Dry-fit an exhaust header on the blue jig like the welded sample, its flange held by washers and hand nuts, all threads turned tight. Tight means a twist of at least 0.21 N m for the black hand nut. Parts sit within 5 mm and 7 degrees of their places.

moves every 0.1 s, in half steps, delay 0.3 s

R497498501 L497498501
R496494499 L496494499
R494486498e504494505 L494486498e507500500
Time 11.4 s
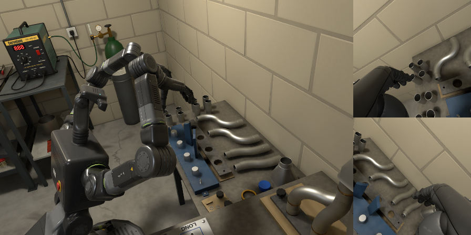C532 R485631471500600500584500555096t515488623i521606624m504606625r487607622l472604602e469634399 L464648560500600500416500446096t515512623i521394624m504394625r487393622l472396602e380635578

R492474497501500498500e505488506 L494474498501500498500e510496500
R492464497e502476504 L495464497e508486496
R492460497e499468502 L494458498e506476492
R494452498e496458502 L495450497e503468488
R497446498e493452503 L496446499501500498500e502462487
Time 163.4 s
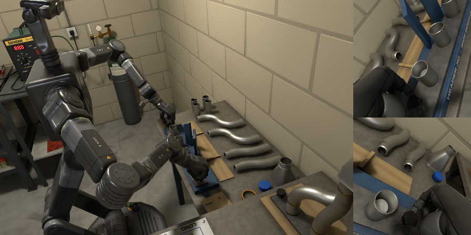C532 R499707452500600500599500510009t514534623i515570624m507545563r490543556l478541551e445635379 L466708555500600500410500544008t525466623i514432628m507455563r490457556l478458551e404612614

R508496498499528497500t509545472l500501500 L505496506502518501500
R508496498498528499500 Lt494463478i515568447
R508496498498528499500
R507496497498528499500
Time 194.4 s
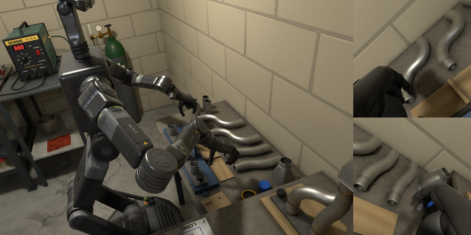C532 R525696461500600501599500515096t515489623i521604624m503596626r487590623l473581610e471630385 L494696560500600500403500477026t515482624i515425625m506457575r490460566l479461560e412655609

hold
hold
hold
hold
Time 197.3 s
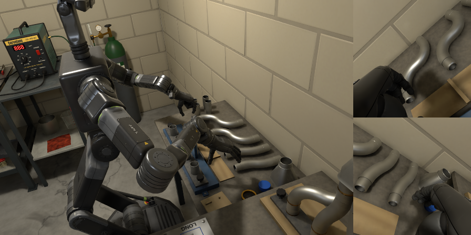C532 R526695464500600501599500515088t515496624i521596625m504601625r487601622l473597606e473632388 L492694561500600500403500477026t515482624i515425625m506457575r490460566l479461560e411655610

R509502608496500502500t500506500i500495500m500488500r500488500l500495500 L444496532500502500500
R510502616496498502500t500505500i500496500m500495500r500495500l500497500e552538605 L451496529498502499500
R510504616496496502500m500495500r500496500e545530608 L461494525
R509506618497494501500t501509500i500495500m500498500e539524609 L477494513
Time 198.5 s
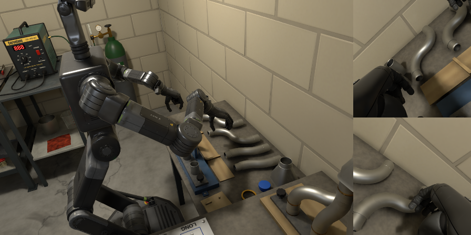C532 R531699529503600499597498526052t515513624i521580625m504581625r487582622l473584609e491649445 L477692569500600500403500477026t515482624i515425625m506457575r490460566l479461560e396647619

R501516602509482484500e484500581 L499498497
R501516588507484486500
R501518573508488488500
R501520552506490492500
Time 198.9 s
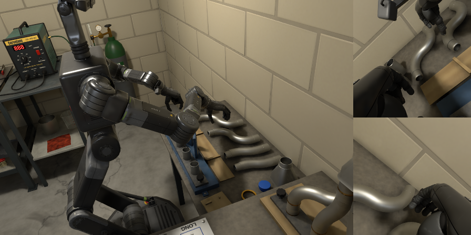C532 R533702551512599504592488537053t515513624i521581625m504581625r487582622l473584609e489648462 L477692570500600500403500477026t515482624i515425625m506457575r490460566l479461560e396647619

R501520534505492493500e490498532
R501512516503496495500e499494516
R501502503
hold
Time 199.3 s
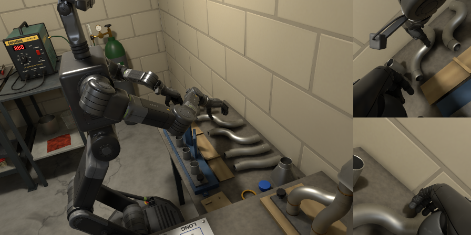C532 R533706564517598508588481543053t515513624i521581625m504581625r487582622l473584609e485648473 L477692570500600500403500477026t515482624i515425625m506457575r490460566l479461560e396648619

hold
hold
hold
hold
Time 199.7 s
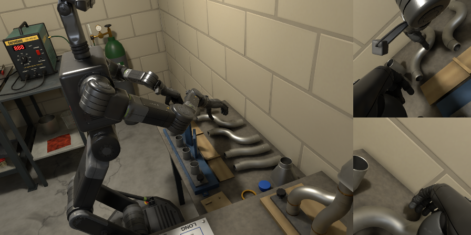C532 R533707564519598509588479543053t515513624i521581625m504581625r487582622l473584609e486648473 L477692569500600500403500477026t515482624i515425625m506457575r490460566l479461560e396648619

R499498497 L498498496
R499498494
hold
L499498497
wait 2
R503510499e502494508
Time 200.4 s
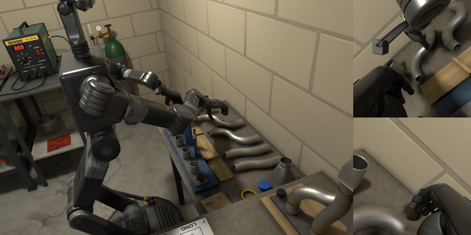C532 R533707564518598509588479543053t515513624i521581625m504581625r487582622l473584609e486648473 L477692569500600500403500477026t515482624i515425625m506457575r490460566l479461560e396648619

R504524501t500503500i500497500m500497500r500497500l500497500e500490514
R506532502t500505500i500495500m500495500r500495500l500495500e495494518
R505532503m500495500r500495500l500495500
R504530501t500504500i500495500m500495500r500495500l500495500
R503524499t500504500i500495500m500495500r500495500l500495500
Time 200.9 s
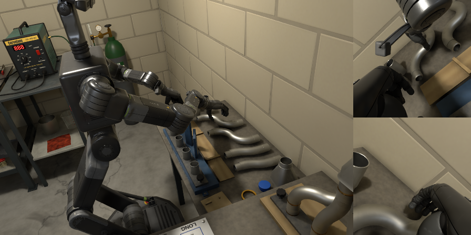C532 R534710564518598509588479543051t515514624i521579625m504580626r487581622l473582609e485647475 L477692569500600500403500477026t515482624i515425625m506457575r490460566l479461560e396648619

Rt500504500i500495500m500495500r500495500l500495500
R499504497t500504500i500495500m500495500r501500500l500495500
Rt500504500i500495500m500494500r500501500l500495500
R498500496500500500500t500499500i501500500m500497500r500501500l500495500
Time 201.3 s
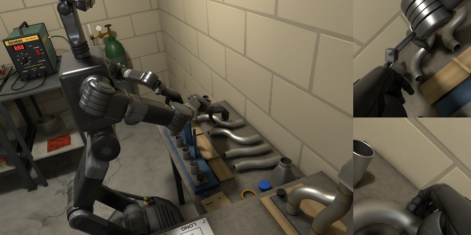C532 R535716565519598509588479543039t515519624i521573625m504573626r487576622l473575609e483648478 L477692569500600500403500477026t515482624i515425625m506457575r490460566l479461560e396648619

Rt500511498i500495499m500497499r500498500l500499500
Rt502523494i500489497m500495498r500497499l500499500
Rt503532490i499484496m500493497r500496499l500499500
R499496497m500492497r500496499l500498500
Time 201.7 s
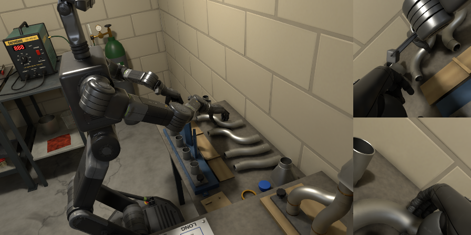C532 R535716565519598509588479543034t515520625i521570625m504570626r488575622l473571609e483648478 L477692569500600500403500477026t515482624i515425625m506457575r490460566l479461560e396648619

R501484498t502531490i499483495m501490497
R501468498
R499452494502496494500i500482495l500498500
R495446489503490488500m500491497
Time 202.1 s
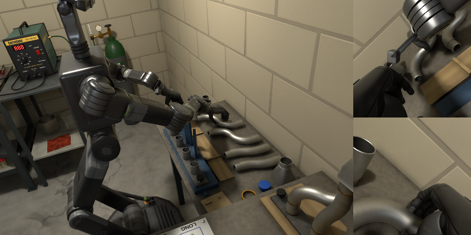C532 R535716565519598509588480543031t516523624i520570625m504570625r488573621l473570609e483648477 L477692569500600500403500477026t515482624i515425625m506457575r490460566l479461560e396648619

R492440483507482483500
R492440480507478478500e528492437
R490442476510476475500e526492433
R486444474512474472500e522494433
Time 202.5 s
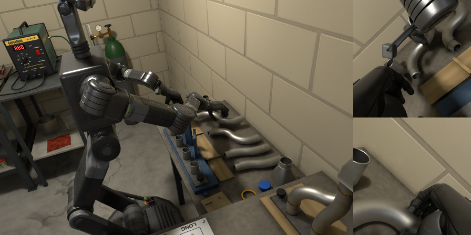C532 R535707563525596512583473548031t516523624i521569625m504569625r488573621l473570609e488647469 L477692569500600500403500477026t515482624i515425625m506457575r490460566l479461560e396648619

R484442470512474472500e515496428
R483444469512476472500e511498430
R479444466513476470500e506500431
R478448465513478470500e500502432
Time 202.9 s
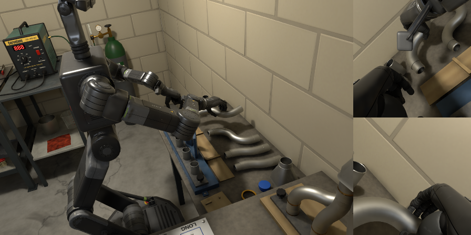C532 R533696559539589524567455559031t516523624i521569625m504569625r488572621l473569609e492646455 L477692569500600500403500477026t515482624i515425625m506457575r490460566l479461560e396648619

R478448465515478471500e495504433
R477448463516480470500e490508433
R474448460517482468500e483512433
R469450460519482469500e478514437
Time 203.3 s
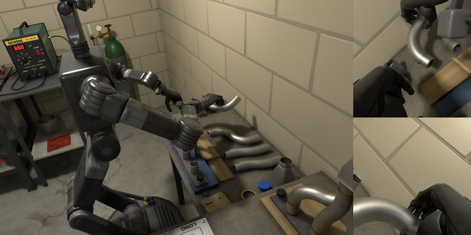C532 R529685553551577538546438563031t516523624i521569625m504569625r488572621l473569609e492646441 L477692569500600500403500477026t515482624i515425625m506457575r490460566l479461560e396647619

R466452457520484470500e474516439
R463454455523486470500e470516441
R459458457526488469500e470516448
R454460457526488469500
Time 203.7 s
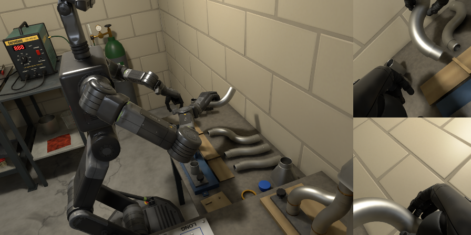C532 R524675546560559554524423559031t516523625i521569625m504569625r488572621l473569609e488649428 L477692569500600500403500477026t515482624i515425625m506457575r490460566l479461560e396648619

R447466457528492470500
R443470456529494471500
R434482458532496474500t501532489r500498500l499498500
R431488460533498477500
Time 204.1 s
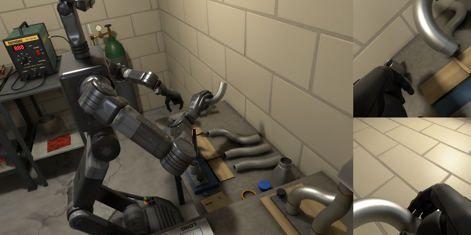C532 R516667538566535566503411545031t516522625i521569625m504569625r488572621l473569609e482652418 L477692569500600500403500477026t515482624i515425625m506457575r490460566l479461560e396648619

R427500465535500478500
R428510468535502480500
R429522473534504482500e469542527
R433526478532506485500
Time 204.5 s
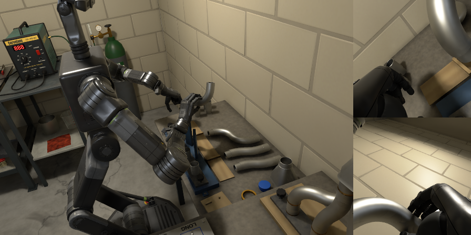C532 R502664530568509572487404524031t516522624i521569625m504569625r488572621l472568609e476656415 L477692569500600500403500477026t515482624i515425625m506457575r490460566l479461560e396648619

R442530485530506489500l501498500
R454530490524504493500
R467528495515504496500
R476524496
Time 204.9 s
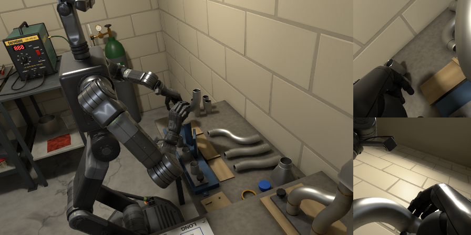C532 R489669525570486570477403503031t515522625i521569625m504569625r488572621l472568609e469665421 L477692569500600500403500477026t515482624i515425625m506457575r490460566l479461560e396648619

R487514498503502499500
hold
hold
hold
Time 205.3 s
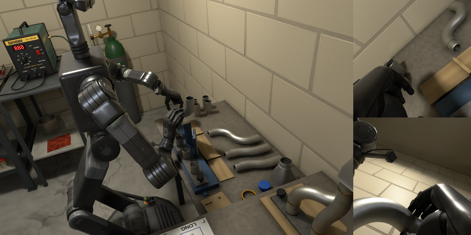C532 R484674524571480568475403497031t515522625i521569625m504569625r488572621l473567609e465669425 L477692569500600500403500477026t515482624i515425625m506457575r490460566l479461560e396648619

hold
hold
R503498499
hold
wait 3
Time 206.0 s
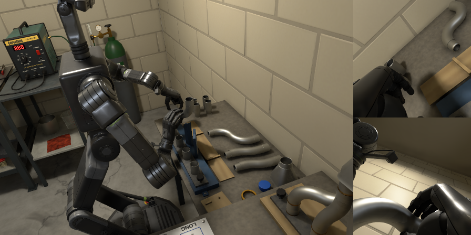C532 R484674524571479567475403497031t515522625i521569625m504569625r488572621l473567609e465669425 L477692569500600500403500477026t515482624i515425625m506457575r490460566l479461560e396648619

R501498498i500484495r500498500l499499500
R501502498498502499500
R499504497498506499500
R499506497498508499500
R499506497499506497500
R499506497499504497500
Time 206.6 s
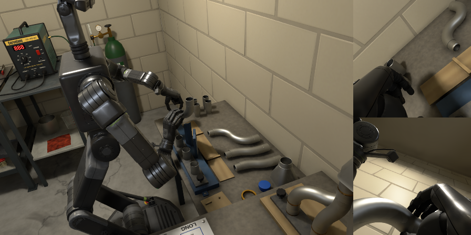C532 R484675524572480566474403498031t515522625i521568625m504569625r488572622l472567609e465669425 L477692569500600500403500477026t515482624i515425625m506457575r490460566l479461560e396648619

R499508497498502499500
R501508498
R500508500
R499510502
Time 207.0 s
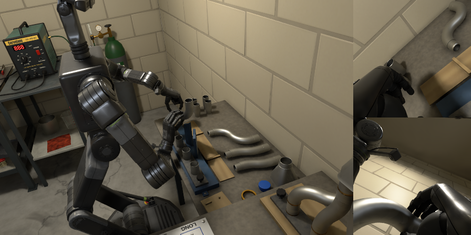C532 R484676524574479564473404500031t515522624i521568625m504569625r488572622l472567609e464670426 L477692569500600500403500477026t515482624i515425625m506457575r490460566l479461560e396648619

R500512500
R500510500
R498508499
R498508499
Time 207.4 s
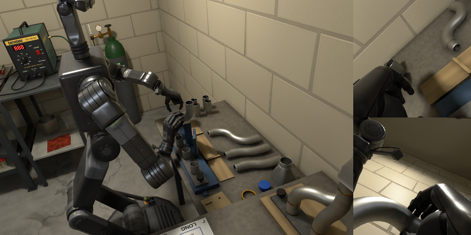C532 R484679524574480564473404500031t516523624i521569625m504569625r488572622l472566609e463671427 L476692569500600500403500477026t515482624i515425625m506457575r490460566l479461560e396648619

R498508499
R500510500
R500510500
R500508500
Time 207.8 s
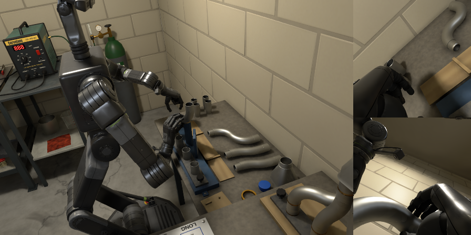C532 R484681524574479564473404500031t516523624i521569625m504569625r488572622l472566609e462671428 L477692569500600500403500477026t515482624i515425625m506457575r490460566l479461560e396648619

hold
hold
Ri499483495r500497500l501498500
hold
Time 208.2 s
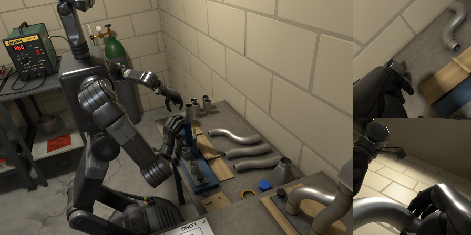C532 R484683525574479564473404500031t515523624i521569625m504569625r488572622l472567609e462672430 L476692569500600500403500477026t515482624i515425625m506457575r490460566l479461560e396648619

hold
R501498498
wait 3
Rt500520495i500490498m500495499r500498500l500500499
R499500497t500503500i500498500m500499500r500499500l500500499
R499502497t500499500i500501500m500501500r500501500l500501500
Rt500499500i500501500m500501500r500502500l500502501
Rt500499500i500502500m500502500r500503500l500503501
Rt500498500i500502500m500502500r500503500l500503500
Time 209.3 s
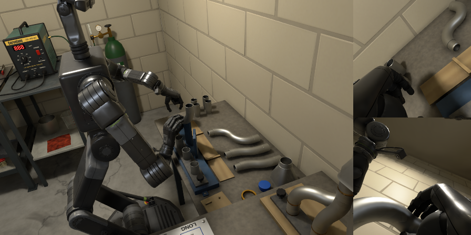C532 R484683524574479564473404500034t515521625i521570626m504570626r488572622l473566609e462672430 L476692569500600500403500477026t515482624i515425625m506457575r490460566l479461560e396648619

Rt500493499i500507499m500507499r500506500l500510500
Ri500509499m500508499r500506499l500513500
Rt500495500i500506500r500503499l500511500
hold
hold
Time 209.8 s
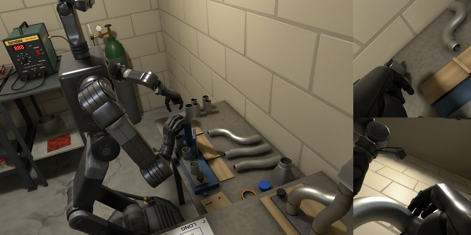C532 R484683524574480564473404500043t515517624i521576625m504575626r488578622l473573610e462672430 L476692569500600500403500477026t515482624i515425625m506457575r490460566l479461560e396648619

Rt500501500i500499500
R497500493
R486502485
R474506475
R460508463
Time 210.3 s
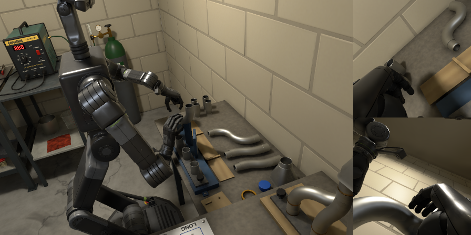C532 R483683524574479564473404500051t515514624i521579625m504580625r488580621l473581610e462672429 L476692569500600500403500477026t515482624i515425625m506457575r490460566l479461560e396648619

R456500451t500498500i500502500m500501500r500502500l500502500
R459478436
R474450429499500502500m500501500
R497422430491498506500
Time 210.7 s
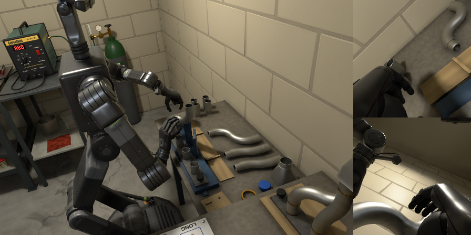C532 R476684517574480564473404500051t515514624i521580625m504580625r488580621l473582610e459672424 L476692569500600500403500477026t515482624i515425625m506457575r490460566l479461560e396648619

R521406437484494513500
R542398446480492518500
R554396452476492520500
R561398460474492521500
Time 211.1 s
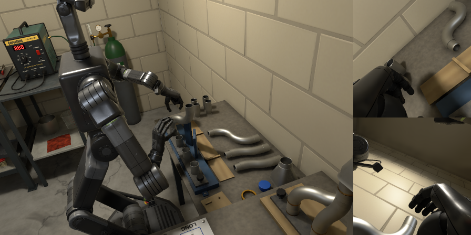C532 R475672504574487566478403506053t515513624i521581625m504581625r488582621l473583610e461662405 L476692569500600500403500477026t515482624i515425625m506457575r490460566l479461560e396648619

R570402465474490521500
R576406470473490522500
R583414474471490524500
R590424479470492523500
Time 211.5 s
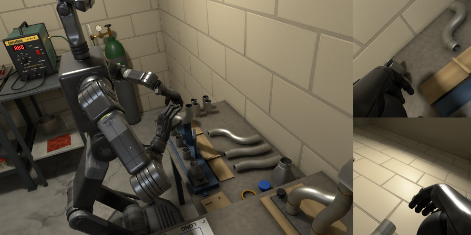C532 R486653496570510571491403523054t515513624i521581625m504581625r488582621l473583610e465638385 L476692569500600500403500477026t515482624i515425625m506457575r490460566l479461560e396648619

R596434483470492523500
R600448488468490522500
R602464492468490522500
R605482495468492522500
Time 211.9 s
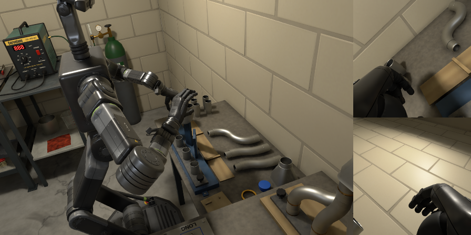C532 R503638491562536570504410543054t515513624i521581625m504581625r488582621l473583610e463616375 L476692569500600501403500477026t515482624i515425625m506457575r490460566l479461560e396648619

R607500500470492523500
R601518504468492522500
R594536508466492521500
R585550510465492522500e557540548
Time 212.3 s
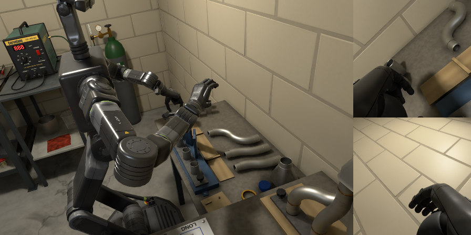C532 R523635490549560563514423562054t515513624i521581625m504581625r488582621l473583610e465611375 L476692569500600501403500477026t515482624i515425625m506457575r490460566l479461560e396648619

R575560510468490522500e558538554
R565572511466490521500e559530559
R557576512466490521500
R549582514465492520500
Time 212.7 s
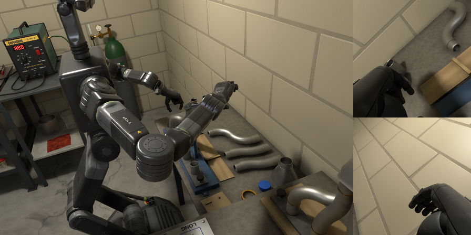C532 R540645491535579550520442579054t515513624i521581625m504581625r488582621l473583610e476618384 L477692569500600501403500477026t515482624i515425625m506457575r490460566l479461560e396648619

R544586513465492520500
R537588513465490520500
R533592513465490520500
R528596512465490520500
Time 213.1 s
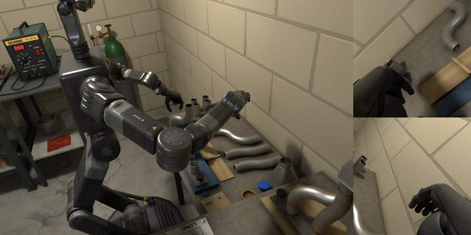C532 R550662493520593532520465591054t515512624i521581625m504581625r488582621l473583610e487622397 L477692569500600501403500477026t515482624i515425625m506457575r490460566l479461560e396648619

R522600510469492517500
R518600510473492515500
R512600508478494511500
R507592505
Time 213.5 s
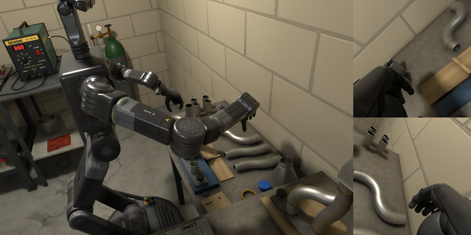C532 R556682495505599510517489598054t515512624i521581625m504581625r488582621l473583610e496625414 L477692569500600501403500477026t515482624i515425625m506457575r490460566l479461560e396648619

R503578499
R501562498
R499544497
hold
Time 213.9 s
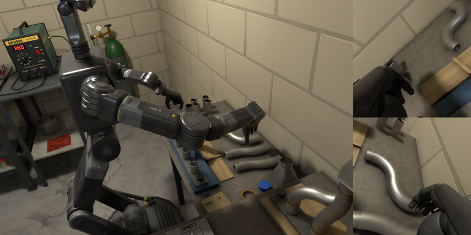C532 R557701496499600500514500599054t515512624i521581625m504581625r488582621l473583610e498632427 L477692569500600500403500477026t515482624i515425625m506457575r490460566l479461560e396648619

R500504500
R499498502
hold
hold
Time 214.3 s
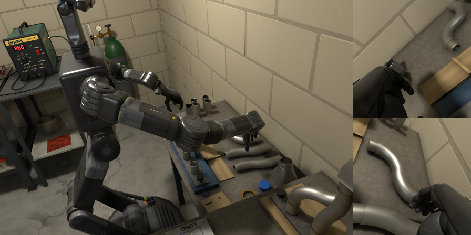C532 R558707496500600500515500599054t515512624i521581625m504581625r488582621l473583610e497635429 L477692569500600500403500477026t515482624i515425625m506457575r490460566l479461560e396648619

hold
hold
R496496499
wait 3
R497512498
